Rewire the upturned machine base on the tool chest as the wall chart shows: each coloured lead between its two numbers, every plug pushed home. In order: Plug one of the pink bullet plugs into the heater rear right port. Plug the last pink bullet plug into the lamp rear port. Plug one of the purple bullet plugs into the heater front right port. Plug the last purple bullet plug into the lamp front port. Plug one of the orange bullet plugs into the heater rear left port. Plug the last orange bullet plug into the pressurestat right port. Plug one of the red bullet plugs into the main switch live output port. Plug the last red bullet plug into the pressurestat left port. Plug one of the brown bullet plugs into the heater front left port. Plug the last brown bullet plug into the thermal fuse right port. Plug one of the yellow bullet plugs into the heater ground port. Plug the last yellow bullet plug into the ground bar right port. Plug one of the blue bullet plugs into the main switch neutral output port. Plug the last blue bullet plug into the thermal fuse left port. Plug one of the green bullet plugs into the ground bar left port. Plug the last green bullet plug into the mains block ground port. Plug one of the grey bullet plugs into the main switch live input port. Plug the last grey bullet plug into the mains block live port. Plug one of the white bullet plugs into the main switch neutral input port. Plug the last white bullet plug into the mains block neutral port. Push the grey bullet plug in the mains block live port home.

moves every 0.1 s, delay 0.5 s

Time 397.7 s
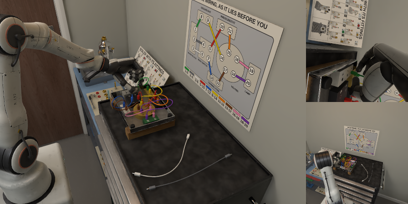C537 R485664496572561466543500590005t525547655i525587657m509560604r486557593l470556584e400562406

R482474507504500507500
R481470508505500509500
R482466508505500512500
R494468499505502511500
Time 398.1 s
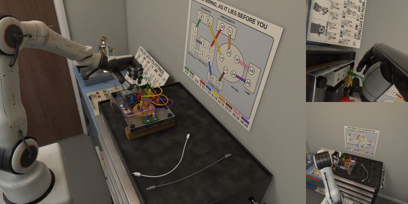C537 R483660497572561466543500590008t525545654i525588656m509562605r486557594l469556585e399562405

R512470484504505507500
R527471470503509505500
R536468462504514506500
R539468460506518508500
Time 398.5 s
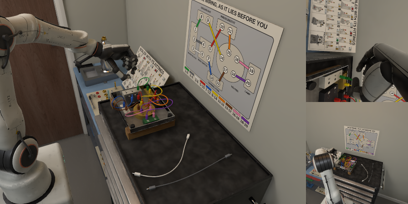C537 R475649501564570470543500590008t525545655i525588656m509562605r486557594l469556585e396560398

R541471458507521508500
R543477455508524508500
R544485453509526508500
R545491453510526507500
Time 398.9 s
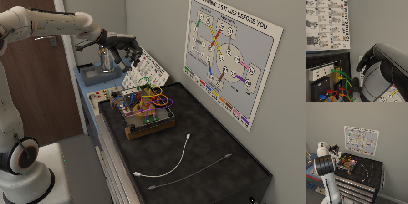C537 R481636493553579468552500586008t525545655i525588656m509562605r486557594l469556585e395559390

R546495451512528506500
R546497450513530505500
R545497450514531503500
R545499451515530501500
